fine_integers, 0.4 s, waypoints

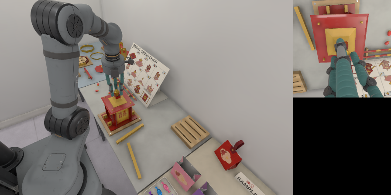R 404 295 974, 0 0 -100, -60 80 1, 36. Base. Camera 165 -252 1505, 45 56 -70, 80 -59 5
40380,29526,97438,10007,-29743,-71,3578,0,0,0

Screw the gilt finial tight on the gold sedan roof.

40390,29522,97417,19712,-24405,-24,3580,-6,13,1
